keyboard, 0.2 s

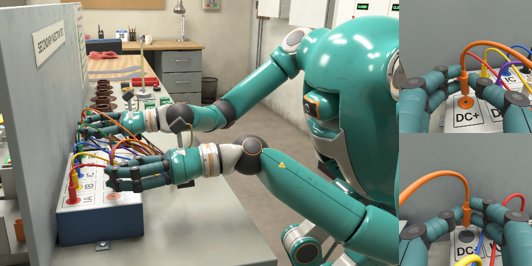R -277 295 827, -99 10 -11, -12 -6 99, 4, tips 0 -10 145, 12 11 146, -12 11 146. L -141 276 548, -99 10 -13, -12 9 99, 3, tips 0 10 144, 12 -10 145, -12 -11 146. Base. Camera 1189, 0 34 94, 100 -1 0

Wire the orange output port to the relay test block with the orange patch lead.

R> d1 f5 w1 i1 x4 L> a1 f4 k1 e1 l2 x3
